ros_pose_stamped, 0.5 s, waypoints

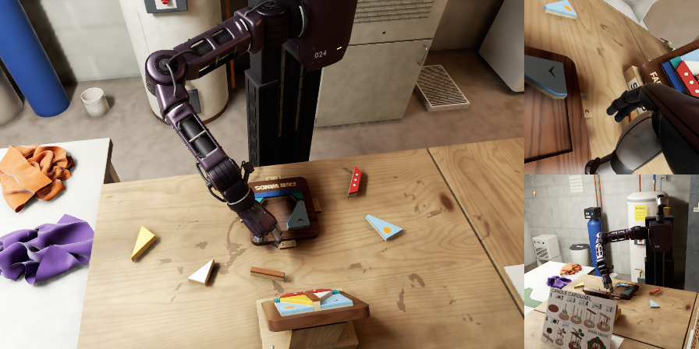R 446 -387 62, -1 0 -100, 89 45 -1, 57, tips 12 4 105, 20 74 105, 5 74 105, -8 34 55, -18 33 49. Base. Camera 858 -613 874, -55 30 -78, 47 88 0
pose: {position: {x: 0.4463, y: -0.3868, z: 0.0617}, orientation: {x: -0.526, y: -0.850, z: 0.001, w: 0.004}}
gripper: {position: 0.0575}
thumb: {thumb_x: 0.0125, thumb_y: 0.0041, thumb_z: 0.1047}
index: {index_x: 0.0198, index_y: 0.0743, index_z: 0.1054}
middle: {middle_x: 0.0048, middle_y: 0.0742, middle_z: 0.1051}
ring: {ring_x: -0.0084, ring_y: 0.0339, ring_z: 0.0551}
little: {little_x: -0.0178, little_y: 0.0333, little_z: 0.0494}
base: {forward: 0.0000, left: 0.0000, turn_left: 0.000}

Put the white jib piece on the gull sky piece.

pose: {position: {x: 0.4569, y: -0.5669, z: 0.0559}, orientation: {x: -0.624, y: -0.781, z: -0.001, w: 0.000}}
gripper: {position: 0.0573}
thumb: {thumb_x: 0.0125, thumb_y: 0.0034, thumb_z: 0.1047}
index: {index_x: 0.0197, index_y: 0.0741, index_z: 0.1054}
middle: {middle_x: 0.0048, middle_y: 0.0740, middle_z: 0.1051}
ring: {ring_x: -0.0084, ring_y: 0.0340, ring_z: 0.0554}
little: {little_x: -0.0178, little_y: 0.0323, little_z: 0.0504}
base: {forward: -0.0001, left: -0.0002, turn_left: 0.000}
